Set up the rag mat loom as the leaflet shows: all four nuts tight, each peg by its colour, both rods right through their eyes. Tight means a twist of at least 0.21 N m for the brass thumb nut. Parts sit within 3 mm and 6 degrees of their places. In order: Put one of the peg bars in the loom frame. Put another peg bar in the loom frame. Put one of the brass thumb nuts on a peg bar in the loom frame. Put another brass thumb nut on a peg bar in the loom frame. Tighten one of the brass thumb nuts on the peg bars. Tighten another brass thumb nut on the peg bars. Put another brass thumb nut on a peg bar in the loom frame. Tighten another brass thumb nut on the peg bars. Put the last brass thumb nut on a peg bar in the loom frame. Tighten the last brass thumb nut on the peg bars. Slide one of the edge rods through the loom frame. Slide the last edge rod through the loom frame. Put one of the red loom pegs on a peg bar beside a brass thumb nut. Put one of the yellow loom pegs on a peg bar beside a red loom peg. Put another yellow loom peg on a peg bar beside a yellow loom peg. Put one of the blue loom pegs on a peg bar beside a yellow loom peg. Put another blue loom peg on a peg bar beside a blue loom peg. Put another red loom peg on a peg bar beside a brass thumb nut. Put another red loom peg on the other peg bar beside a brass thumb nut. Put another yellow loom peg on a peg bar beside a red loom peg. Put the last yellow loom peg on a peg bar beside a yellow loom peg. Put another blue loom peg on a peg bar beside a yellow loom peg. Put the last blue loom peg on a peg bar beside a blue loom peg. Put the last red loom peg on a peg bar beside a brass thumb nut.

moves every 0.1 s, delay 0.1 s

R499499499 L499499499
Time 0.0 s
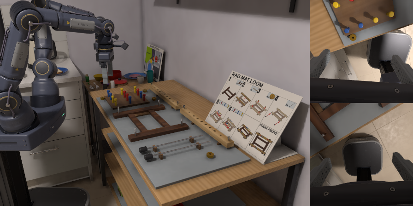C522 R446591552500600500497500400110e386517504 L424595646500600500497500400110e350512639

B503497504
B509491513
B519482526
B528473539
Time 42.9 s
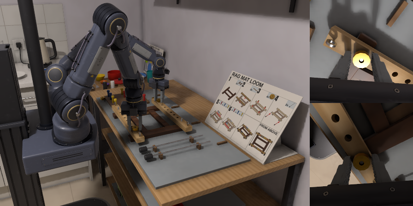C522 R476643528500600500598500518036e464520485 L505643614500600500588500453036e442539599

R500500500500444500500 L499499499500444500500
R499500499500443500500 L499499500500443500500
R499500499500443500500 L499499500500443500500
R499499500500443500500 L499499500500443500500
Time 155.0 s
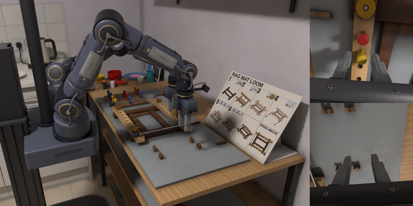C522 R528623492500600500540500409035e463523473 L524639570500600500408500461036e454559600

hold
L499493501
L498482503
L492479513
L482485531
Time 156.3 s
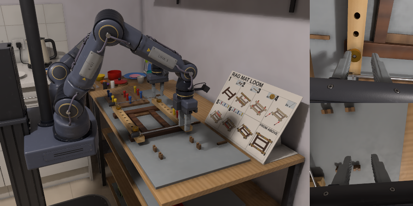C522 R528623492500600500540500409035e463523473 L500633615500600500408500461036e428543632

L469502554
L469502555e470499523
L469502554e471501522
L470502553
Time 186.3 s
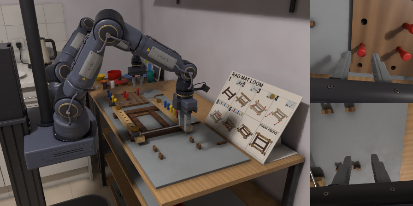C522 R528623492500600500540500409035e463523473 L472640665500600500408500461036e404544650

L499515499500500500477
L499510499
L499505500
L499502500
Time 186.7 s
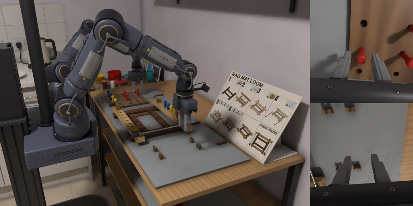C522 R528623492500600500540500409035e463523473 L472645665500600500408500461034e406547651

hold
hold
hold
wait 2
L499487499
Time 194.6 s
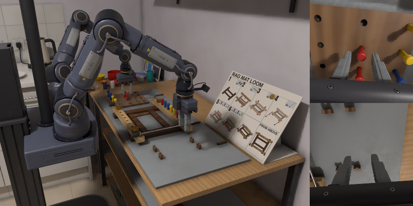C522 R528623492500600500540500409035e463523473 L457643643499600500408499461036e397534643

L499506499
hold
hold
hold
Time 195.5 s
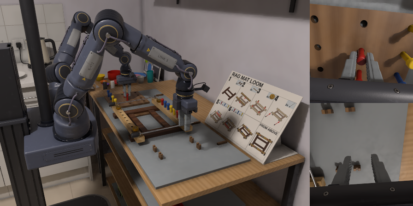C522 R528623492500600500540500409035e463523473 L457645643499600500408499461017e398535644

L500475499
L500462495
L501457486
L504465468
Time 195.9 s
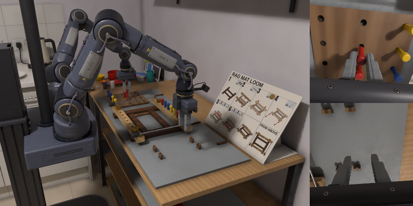C522 R528623492500600500540500409035e463523473 L457633642500600500408500461017e392528638

L507481451500500500500
L508492442
L508497440
L508499439
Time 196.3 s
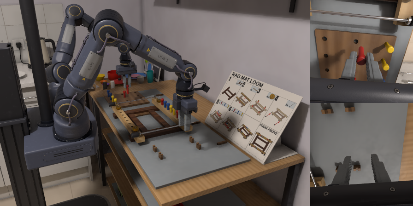C522 R528623492500600500540500409035e463523473 L460626621500600501408500461017e396524632

L508500440
L508500440e529504490
L508500440
L508499440
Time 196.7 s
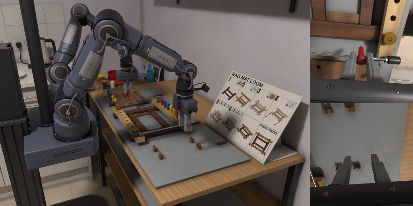C522 R528623492500600500540500409035e463523473 L464626595500600501408500461017e408525627

L509499440
L509499441
L508499440
L508499440
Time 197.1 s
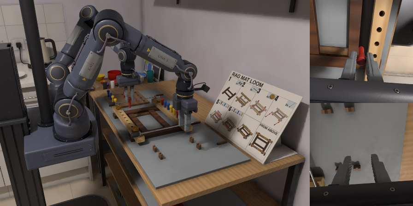C522 R528623492500600500540500409035e463523473 L468625569500600501408500461017e422527615

L508500442
L507501447
L506503452
L504507467e519511479
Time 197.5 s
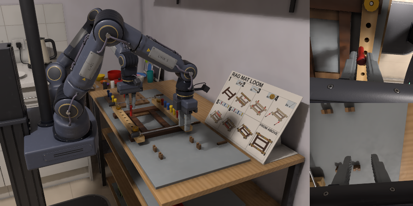C522 R528623492500600500540500409035e463523473 L471626545500600501408500461017e434531600

L502509483
L501506494
hold
hold
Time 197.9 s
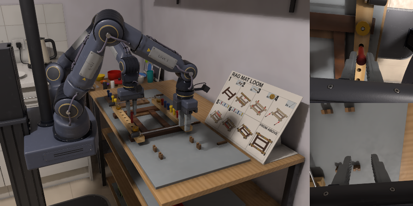C522 R528623492500600500540500409035e463523474 L472629537500600500408500461017e437533597

hold
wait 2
L498500502
hold
hold
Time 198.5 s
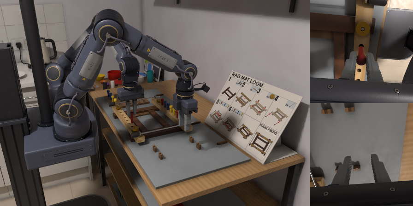C522 R528623492500600500540500409035e463523473 L472629538500600500408500461017e437533597

hold
L498504502
L498508503
L498511502
L498511501
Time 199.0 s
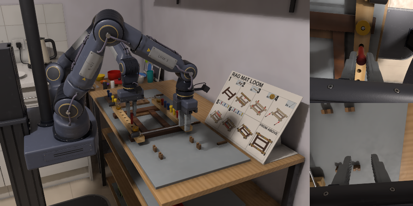C522 R528623492500600500540500409035e463523473 L472632538500600500408500461017e438534597

L498511501
L499511501
L498513501
L498514501
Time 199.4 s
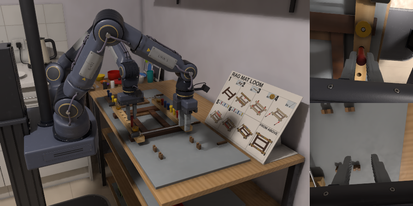C522 R528623492500600500540500409035e463523473 L472636538500600500408500461017e440535596

L498510502
hold
hold
hold
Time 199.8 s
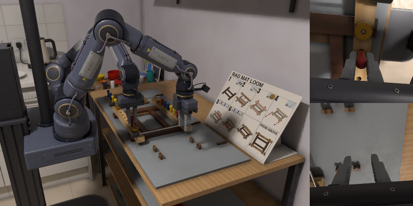C522 R528623492500600500540500409035e463523473 L472638538500600500408500461017e440536596

L498497501
L499490500
L500486498
L499486498
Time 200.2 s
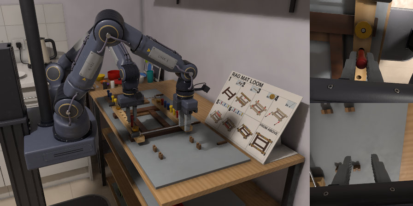C522 R528623492500600500540500409035e463523473 L472635538500600500408500461017e439535596

L499492499
hold
hold
hold
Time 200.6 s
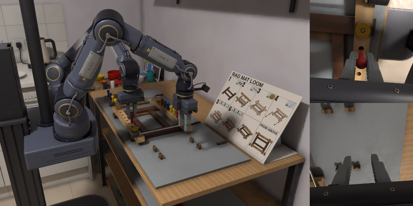C522 R528623492500600500540500409035e463523473 L472633538500600500408500461017e438534596

L499503501
L499508501
L499510501
L499509501
L499509501
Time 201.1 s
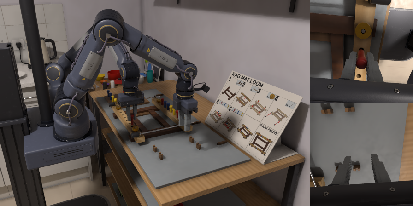C522 R528623492500600500540500409035e463523473 L472636538500600500408500461017e440536595

L499508501
L499504500
hold
hold
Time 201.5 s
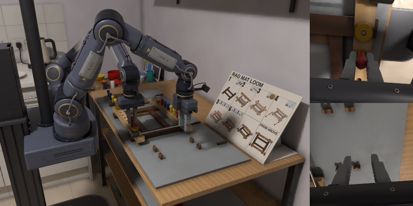C522 R528623492500600500540500409035e463523473 L472639538500600500408500461017e441537595

L499503501
L499507501
L498508501
L498508500
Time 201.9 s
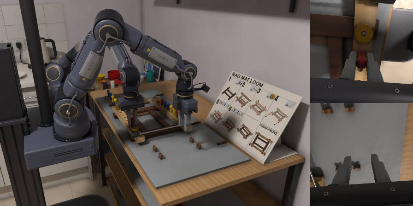C522 R528623492500600500540500409035e463523473 L472641538500600500408500461017e442537594

hold
L499504500
hold
hold
L499503500500500500519
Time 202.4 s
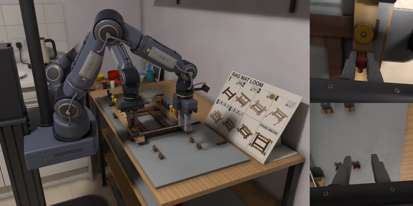C522 R528623492500600500540500409035e463523473 L472642538500600500408500461017e442538594

hold
hold
hold
hold
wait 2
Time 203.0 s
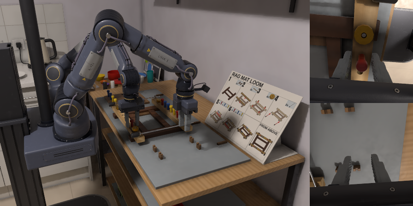C522 R528623492500600500540500409035e463523473 L472643538500600500408500461036e442538594

hold
L499493501
L499482501
L496475509
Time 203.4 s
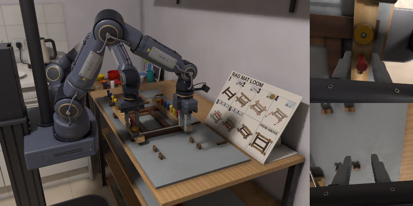C522 R528623492500600500540500409035e463523473 L472641538500600500408500461036e441537595

L490474523
L484481539e475485534
L480493550
L478501557
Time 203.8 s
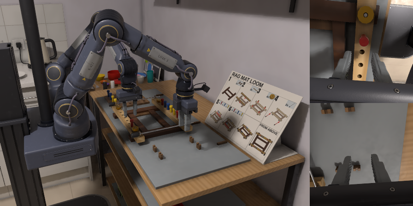C522 R528623492500600500540500409035e463523473 L468632550500600500408500461036e431530608

L477503557
L477503558
L477503558
L478503557
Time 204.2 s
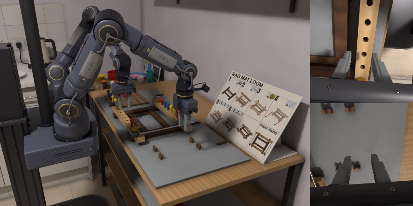C522 R528623492500600500540500409035e463523473 L459633575500600500408500461036e415526622

L478503556
L478503557
L477503558
L479503553
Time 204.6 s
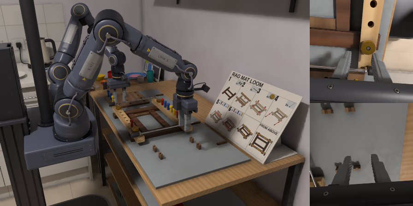C522 R528623492500600500540500409035e463523473 L450635599500600500408500461036e398523629

L480503550
L484502540
L488501529
L493500518e491502504
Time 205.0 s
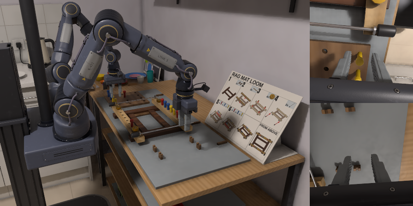C522 R528623492500600500540500409035e463523473 L442636619500600500408500461036e388522631

L497500507
hold
hold
hold
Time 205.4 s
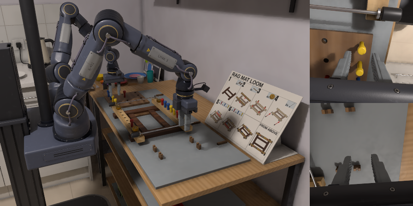C522 R528623492500600500540500409035e463523473 L441636622500600500408500461036e387522632

hold
hold
L499500499
hold
L500499499
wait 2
L499508499
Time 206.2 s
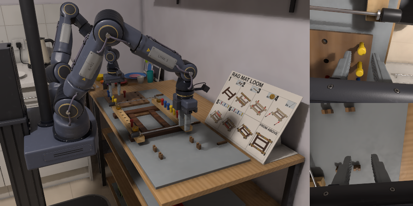C522 R528623492500600500540500409035e463523473 L442636622500600500408500461036e387522632

L499517499
L499518499
L499515500500500500477
L499510500
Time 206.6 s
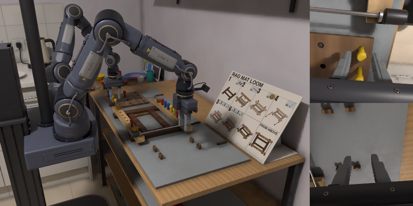C522 R528623492500600500540500409035e463523473 L442643622500600500408500461036e392526635

L499506500
hold
hold
hold
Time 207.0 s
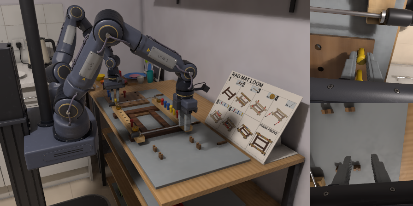C522 R528623492500600500540500409035e463523473 L442645622500600500408500461017e393526636

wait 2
L499488500
L499476499
L501462494
L504456487
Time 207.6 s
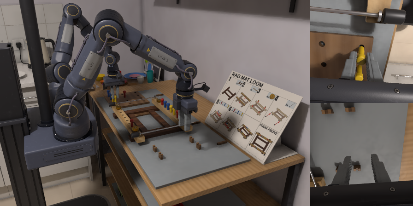C522 R528623492500600500540500409035e463523473 L442636621500600500408500461017e387522631

L511464470
L517480453
L520492445
L520497443
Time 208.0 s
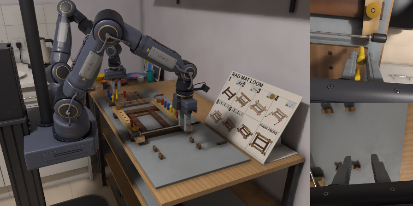C522 R528623492500600500540500409035e463523474 L448626604500600501408500461017e390520627

L520500442
L519500443
L520500443
L520499443e545511482
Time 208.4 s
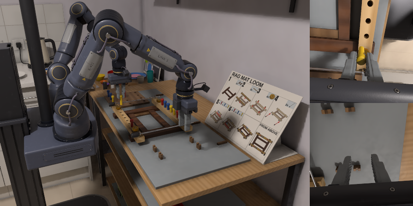C522 R528623492500600500540500409035e463523473 L457626579500600501408500461017e409523622

L520499443
L519500444
L518501449
L515503456
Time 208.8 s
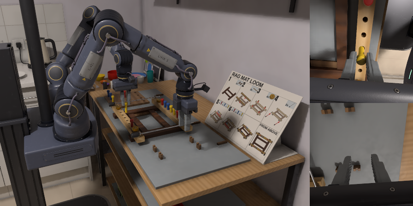C522 R528623492500600500540500409035e463523473 L466626555499600501408500461017e426528610

L511507469
L506509483
L502506493
hold
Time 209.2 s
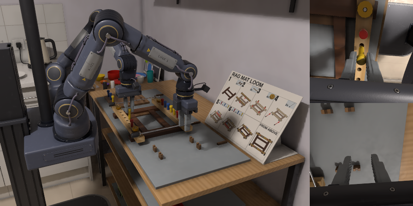C522 R528623492500600500540500409035e463523473 L469629545500600500408500461017e433531603

hold
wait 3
L498500502
hold
hold
